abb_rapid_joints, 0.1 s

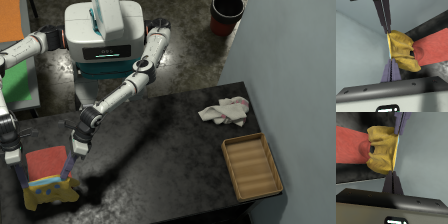R joints 123 41 -110 61 -76 69 -80, 687 -340 284, 58 8 -81, 80 12 58, 3. L joints 113 -16 -98 33 106 -54 -41, 667 -198 281, 56 -47 -68, -81 -11 -58, 2. Torso joints 198. Base. Camera 1182 7 1882, -41 12 -90, 13 99 7
T_ROB_R: MoveAbsJ [123.5,41.5,-109.9,61.1,-75.9,69.4,-80.2], vmax, fine, tool0;
T_ROB_R: g_MoveTo 2.8;
T_ROB_L: MoveAbsJ [113.1,-15.8,-98.5,33.4,106.1,-54.1,-41.0], vmax, fine, tool0;
T_ROB_L: g_MoveTo 2.3;
Set_torso [198.1];
Set_base [0.0,0.0,0.0];

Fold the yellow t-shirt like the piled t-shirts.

T_ROB_R: MoveAbsJ [123.2,41.7,-109.7,61.1,-76.0,68.7,-80.3], vmax, fine, tool0;
T_ROB_R: g_MoveTo 0.0;
T_ROB_L: MoveAbsJ [113.0,-16.1,-98.6,33.0,105.8,-53.8,-41.0], vmax, fine, tool0;
T_ROB_L: g_MoveTo 0.0;
Set_base [-0.1,0.0,0.0];
